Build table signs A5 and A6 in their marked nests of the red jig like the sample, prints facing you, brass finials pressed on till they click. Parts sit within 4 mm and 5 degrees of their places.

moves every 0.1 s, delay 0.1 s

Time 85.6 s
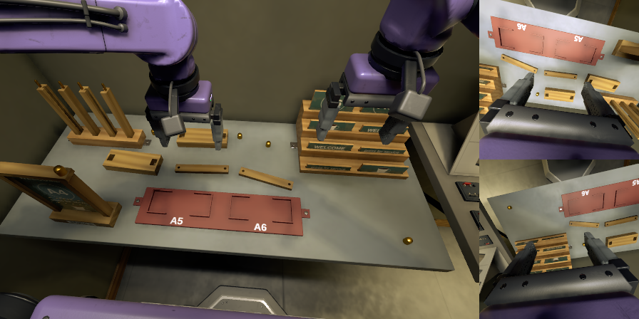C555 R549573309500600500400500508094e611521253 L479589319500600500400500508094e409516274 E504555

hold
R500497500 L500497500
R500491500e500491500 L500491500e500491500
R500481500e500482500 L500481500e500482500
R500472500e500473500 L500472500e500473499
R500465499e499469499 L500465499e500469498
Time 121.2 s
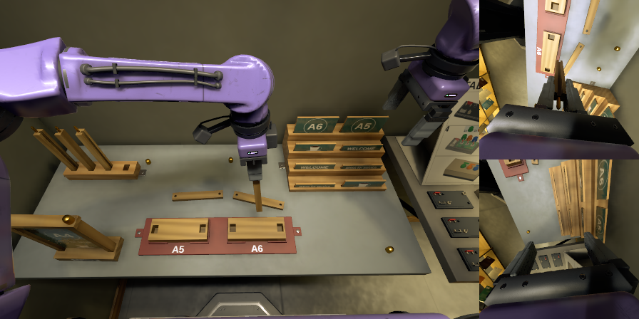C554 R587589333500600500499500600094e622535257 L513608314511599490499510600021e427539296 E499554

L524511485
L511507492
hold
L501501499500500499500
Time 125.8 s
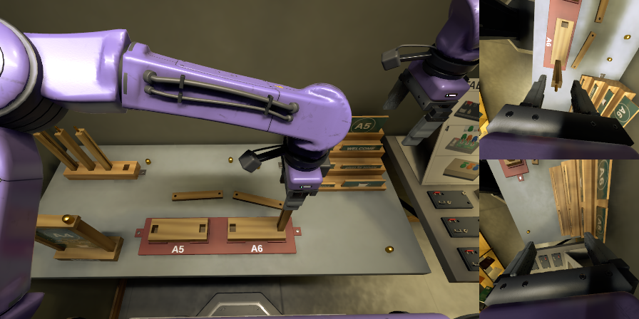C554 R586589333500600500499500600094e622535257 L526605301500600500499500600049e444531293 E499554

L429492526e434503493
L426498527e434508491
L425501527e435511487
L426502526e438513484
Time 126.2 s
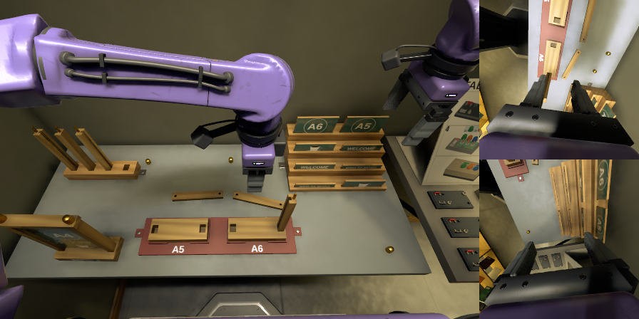C554 R587589333500600500499500600094e622535257 L506600309501600500499500600049e425531290 E499554

L425502526e441515481
L426502526e444517479
L425502527e448519477
L425502527e452520475
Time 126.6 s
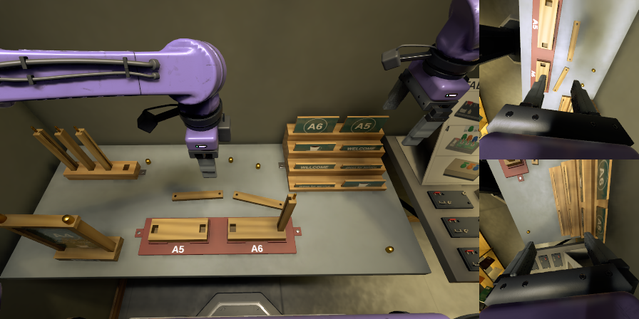C554 R587589333500600500499500600094e622535257 L484600317501600500499500600049e406535285 E499554

L425502527e456521474
L425503527e460521474
L425502527e465520475
L425503527e470519476
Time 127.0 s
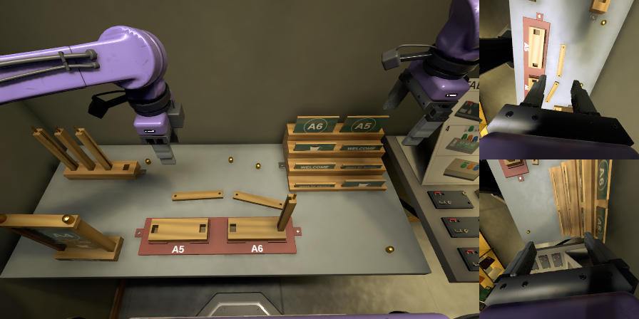C554 R587589333500600500499500600094e622535257 L462600325501600500499500600049e392541278 E499554

L425502527e474519478
L425502527e478518480
L425502527e482517483
L425502527e485515485
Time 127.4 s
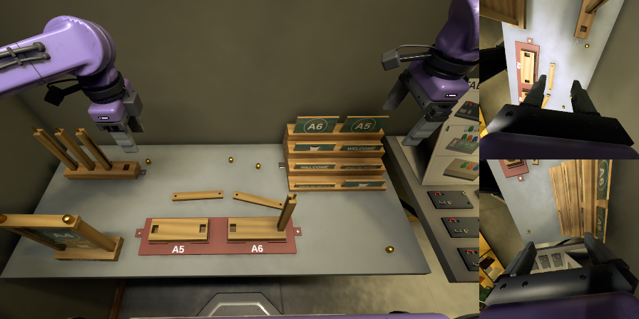C554 R587589333500600500499500600094e622535257 L439601333501600500499500600049e383547271 E499554

L425503527e489514489
L426502526
L428502526
L437502522
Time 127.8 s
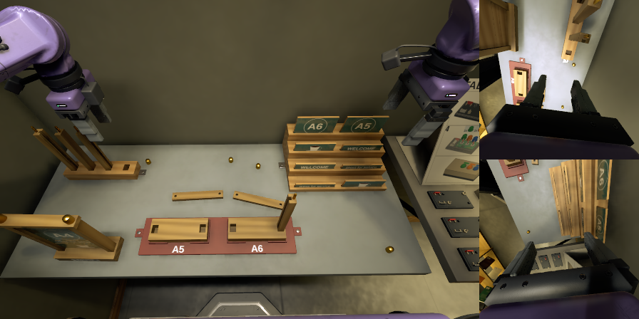C554 R587589333500600500499500600094e622535257 L417601342501600499499501600049e379552267 E499554

L449502518
L466502512
hold
hold
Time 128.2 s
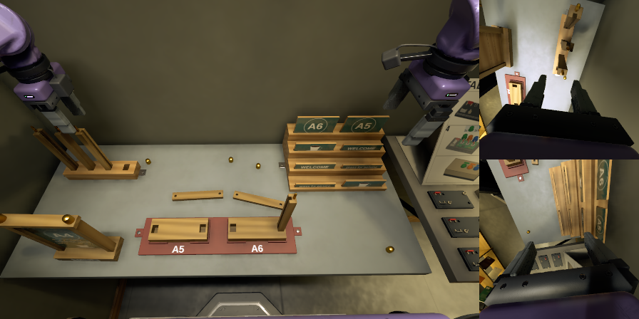C554 R587589333500600500499500600094e622535257 L400602348501600499499501600049e379553267 E499554

hold
hold
L500512500
L501524500501500500500
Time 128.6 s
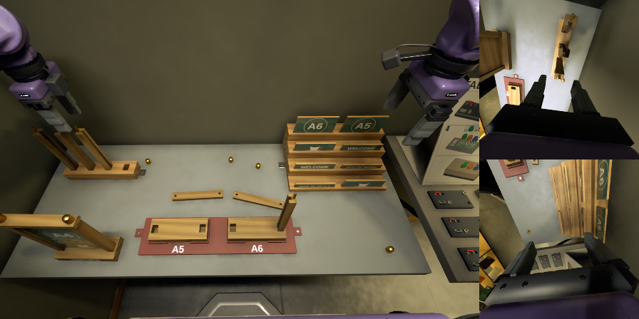C554 R587589333500600500499500600094e622535257 L398602349500600500499500600049e379553267 E499554

L501537500
L501542500
L500540500e497514501
L501535500e497514500
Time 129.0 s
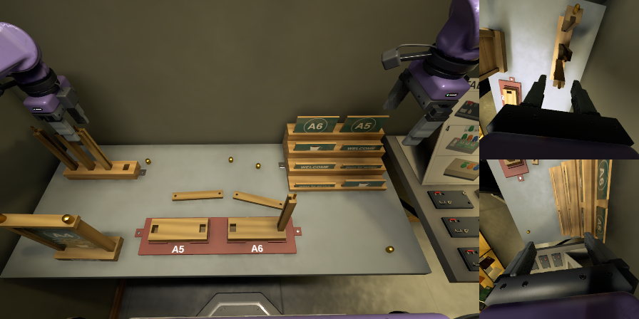C554 R587589333500600500499500600094e622535257 L398612349500600500499500600049e378556267 E499554

L501524500
L501515500
hold
hold
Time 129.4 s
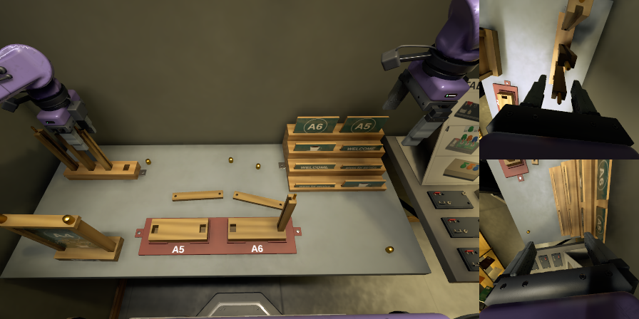C554 R587589333500600500499500600094e622535257 L398620349500600500499500600049e378559267 E499554

hold
L500500500500500500460
L500500500500500500460
L500500500500500500460
L500500500500500500479
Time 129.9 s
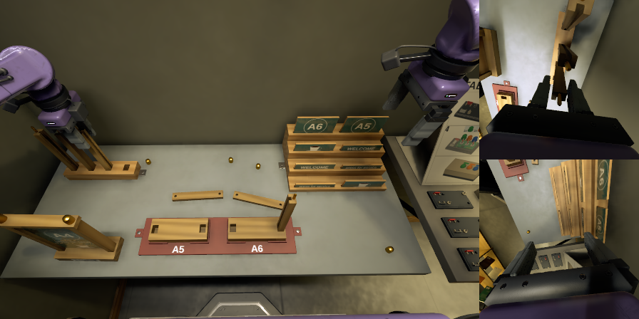C554 R587589333500600500499500600094e622535257 L398621349500600500499500600021e378560267 E499554

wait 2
L500484500
L500469500
L500451500
L504445497
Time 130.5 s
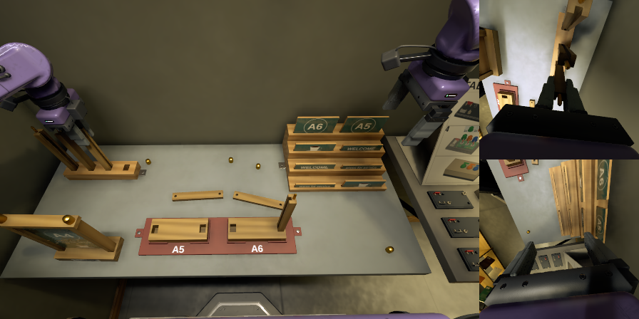C554 R587589333500600500499500600094e622535257 L399618349500600500499500600021e378559267 E499554

L521455491
L542472482499500499500e502488498
L560489475498500498500e501493498
L569499471497500497500e502495501
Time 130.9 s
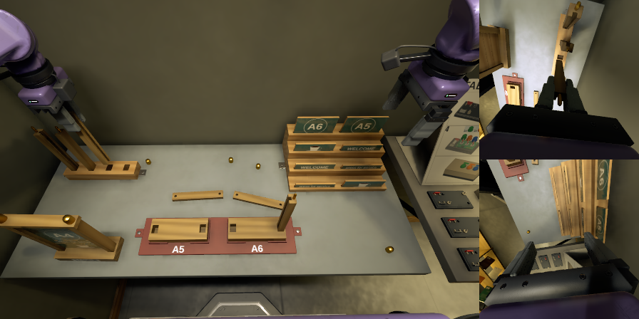C554 R587589333500600500499500600094e622535257 L403603347500600501499499600021e379553266 E499554

L573503469497500496500e505493505
L574505468497500496500e507493508
L575506468497500496500e510492512
L576506468497500496500e513491515
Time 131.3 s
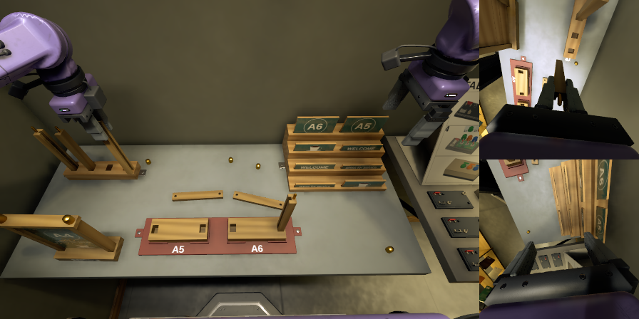C554 R587589333500600500499500600094e622535257 L424603338503600498499502600021e379551267 E499554

L576505468497500496500e516489518
L576505468497500496500e519489521
L576505468497500496500
L576506468497500496500
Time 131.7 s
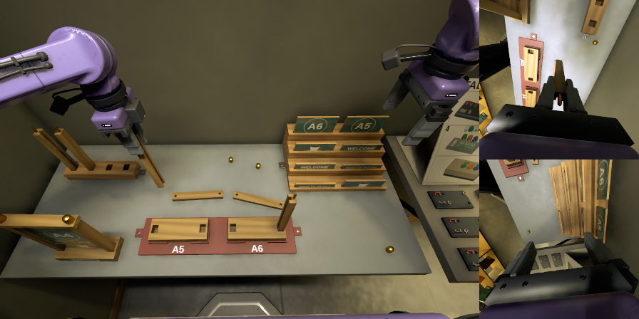C554 R587589333500600500499500600094e622535257 L447605329506600496499504600021e384548272 E499554

L576506468498500496500
L576506468498500496500e534487528
L575506468498500496500e537489528
L572506468498500496500e540492528
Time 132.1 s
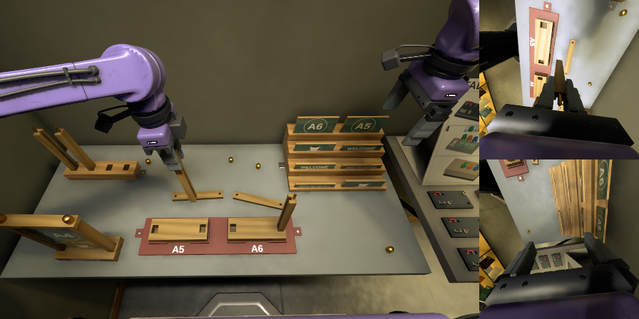C554 R587589333500600500499500600094e622535257 L470606319509599493499507600021e393544280 E499554

L560510470498500496500e534495523
L544514474
L526512482499500497500
hold
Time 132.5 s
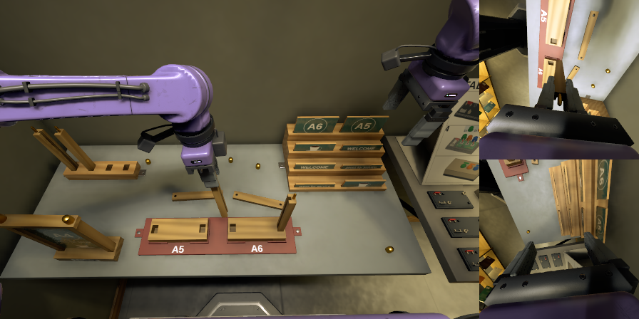C554 R586589333500600500499500600094e622535257 L489609310512599491499509600021e404541287 E499554

hold
hold
hold
hold
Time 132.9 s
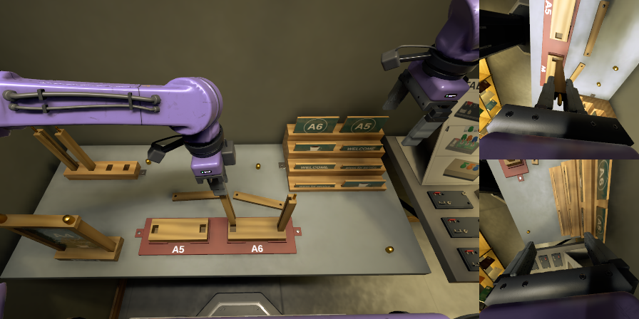C554 R587589333500600500499500600094e622535257 L492611307514599491499509600021e405542288 E499554

L501502494
L501504488
L501505485
L501504487
L501504492499500500500
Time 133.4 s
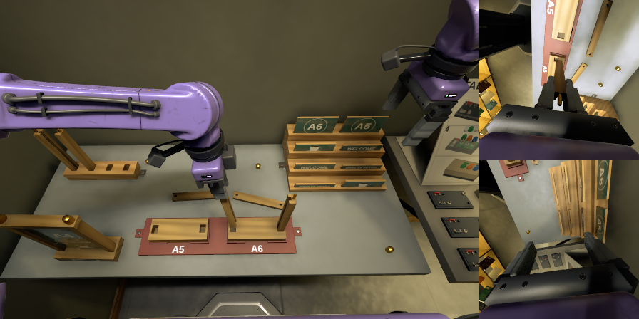C554 R587589333500600500499500600094e622535257 L492612305514599491499509600021e405542288 E499554

L500505496
L499504500
L498503502
L497501503
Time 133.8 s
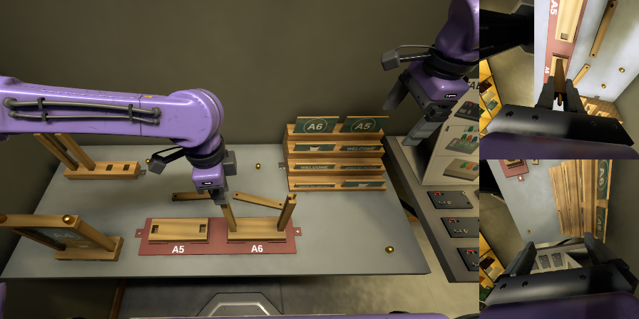C554 R587589333500600500499500600094e622535257 L492614303514599490499510599021e405542288 E499554

L498501502
L500501500501500501500
L503502498502500503500
L507503495504500506500
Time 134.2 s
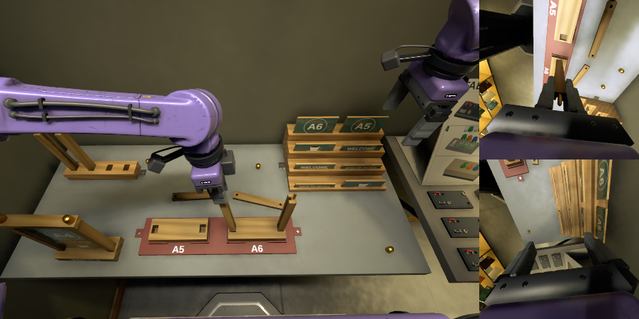C554 R587589333500600500499500600094e622535257 L492614304514599490499510599021e405542288 E499554

L510504492506500508500
L509503493
hold
hold
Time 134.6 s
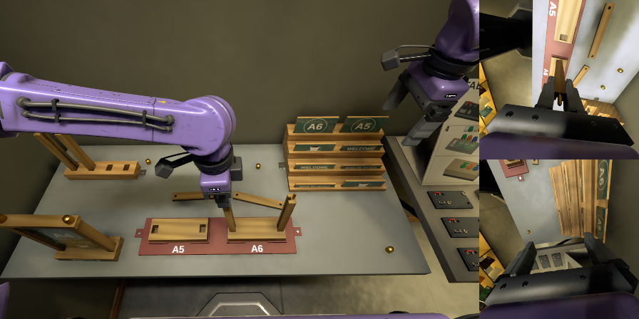C554 R587589333500600500499500600094e622535257 L494615302507600495499506600021e410539290 E499554

hold
L500500500
hold
hold
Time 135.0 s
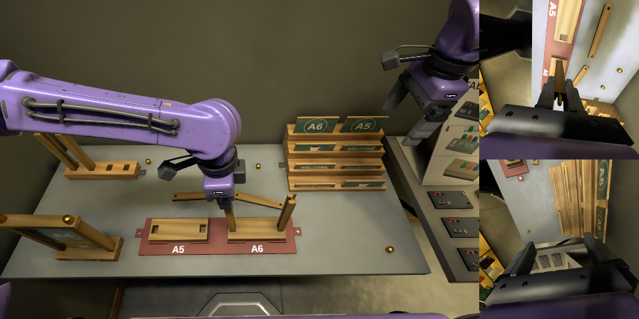C554 R587589333500600500499500600094e622535257 L495615301506600495499505600021e412538290 E499554

hold
L501500500
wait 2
L501499500
hold
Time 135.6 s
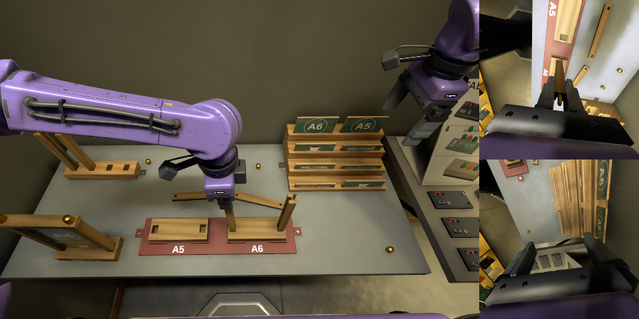C554 R587589333500600500499500600094e622535257 L495615301506600495499505600021e412538290 E499554

hold
hold
L504502497502500502500
L508504494504500505500e518495504
L509509494505500506500
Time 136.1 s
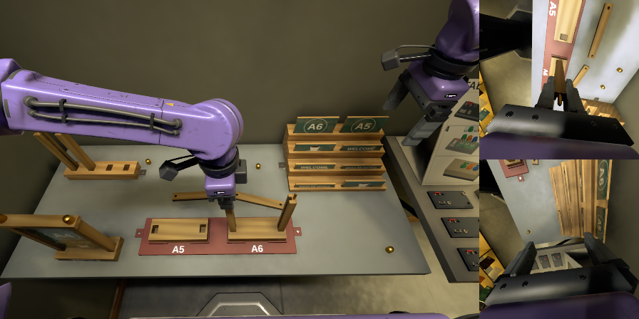C554 R587589333500600500499500600094e622535257 L496615301505600496499504600021e412537290 E499554

L507512495
L504511497502500502500
L502508499501500501524
hold
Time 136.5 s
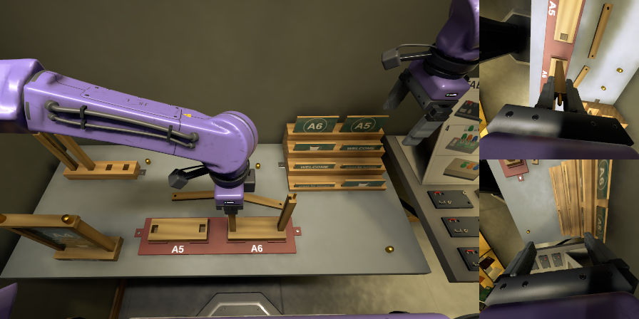C554 R586589333500600500499500600094e622535257 L497618300500600500499500600021e418536292 E499554

hold
hold
L500500499
hold
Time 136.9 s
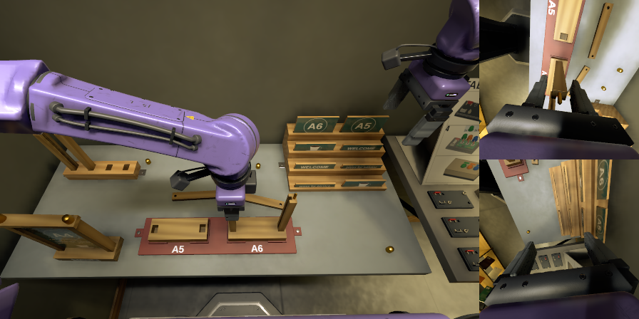C554 R587589333500600500499500600094e622535257 L498619300500600500499500600045e419536292 E499554

hold
hold
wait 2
L500485500
L499471500
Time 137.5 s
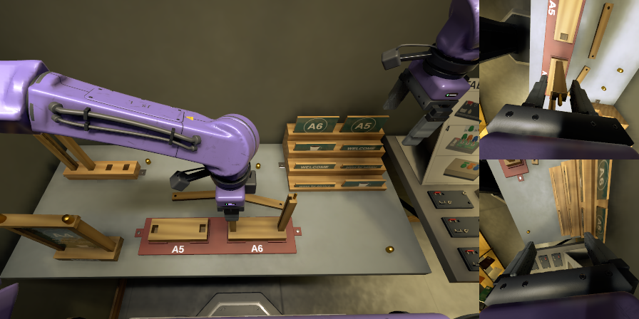C554 R587589333500600500499500600094e622535257 L498619300500600500499500600045e419536292 E499554

L495456502e489483486
L488450504500500500504e483484483
L472455512
L455465519
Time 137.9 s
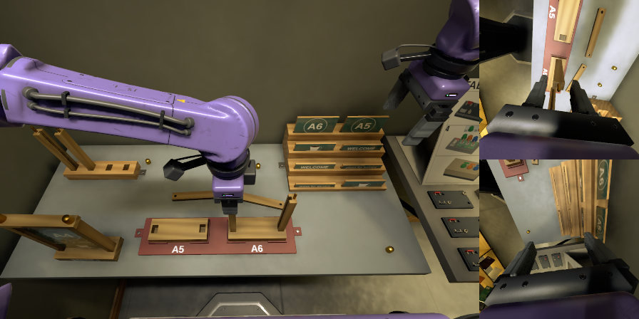C554 R587589333500600500499500600094e622535257 L497609300500600501499499600049e416532288 E499554

L441480525
L433491528e447518475
L430498529e449524475
L430501530e452526474
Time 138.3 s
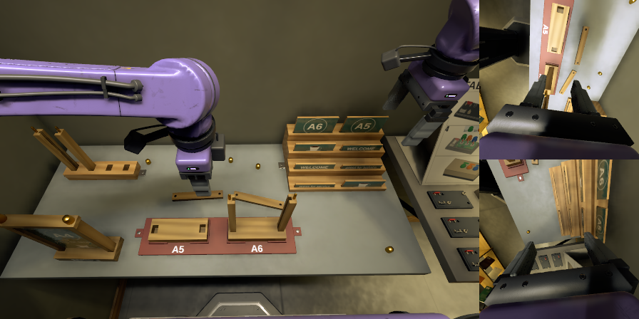C554 R587589333500600500499500600094e622535257 L482600307500600501499499600049e402533281 E499554

L430502530e457526473
L429502530e462525473
L429503530e466525474
L428503530e471524475
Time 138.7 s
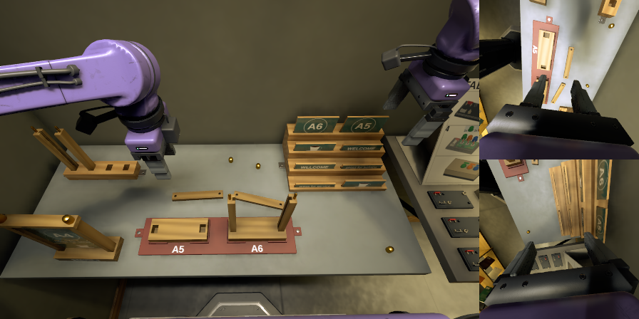C554 R587589333500600500499500600094e622535257 L461600316501600500499500600049e388540273 E499554

L428503530e476522477
L428503530e480520479
L429503530e484519483
L429503529
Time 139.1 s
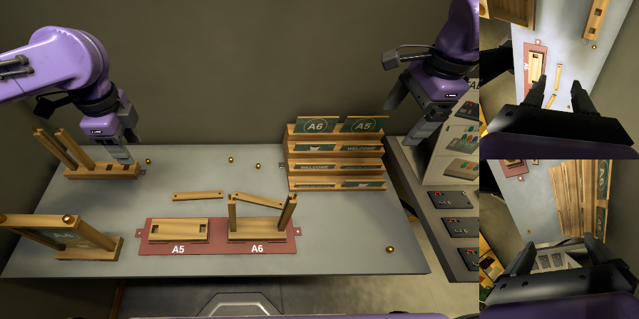C554 R587589333500600500499500600094e622535257 L440600325501600500499500600049e380548265 E499554

L429503529
L428503530
L428503530
L428503530
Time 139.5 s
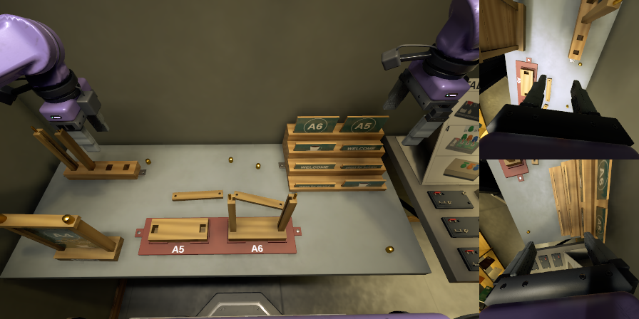C554 R587589333500600500499500600094e622535257 L419601334501600500499500600049e376552261 E499554

L429503529
L432503528500500501500e503505510
L440503525e504505511
L451502520e504505511
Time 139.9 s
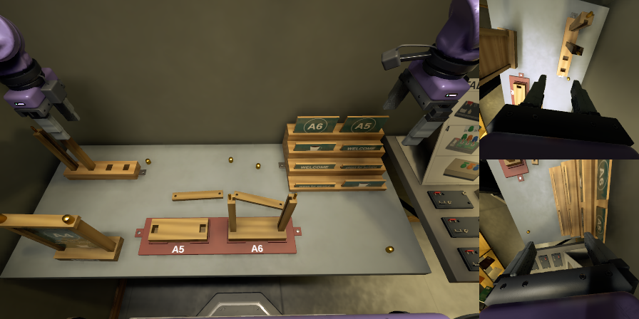C554 R587589333500600500499500600094e622535257 L398601343501600500499500600049e376554262 E499554

L468502513
hold
L493500503
hold
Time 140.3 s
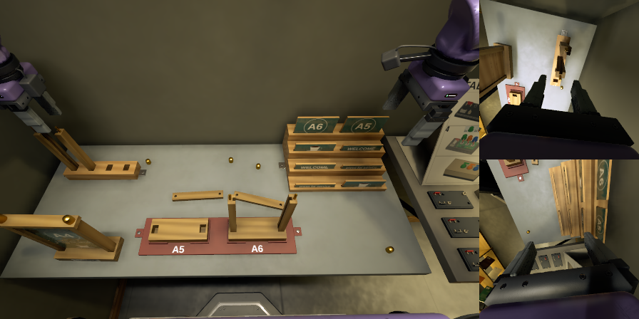C554 R587589333500600500499500600094e622535257 L385602348501600500499500600049e377555265 E499554

hold
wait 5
L499500500
hold
hold
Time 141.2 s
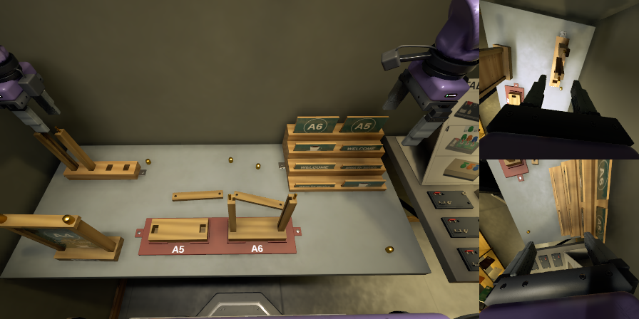C554 R587589333500600500499500600094e622535257 L385602348500600500499500600049e377555265 E499554

L500500500
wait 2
L501512500
L501525500
L501538500
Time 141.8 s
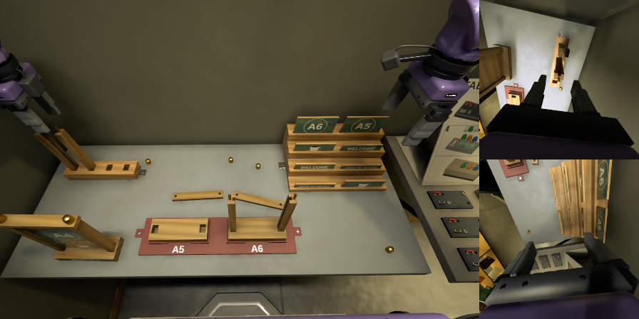C554 R587589333500600500499500600094e622535257 L385603348500600500499500600049e377555265 E499554

L501543500
L501541500
L501535500
L501524500500500500500
